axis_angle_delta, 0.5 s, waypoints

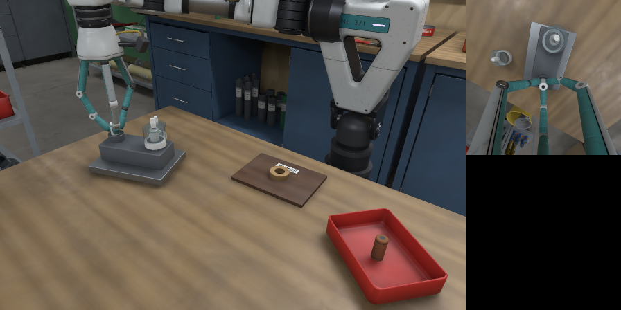R 580 -319 88, 0 0 -100, 100 7 0, 13, tips 0 -13 199, 11 6 199, -12 7 199. Camera 947 282 410, -68 -53 -51, -62 79 1

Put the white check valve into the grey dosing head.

position: 0.0 0.1 0.1; gripper: 1.9; thumb: 0.0 -0.3 0.0; index: 0.3 0.2 0.0; middle: -0.2 0.1 0.0
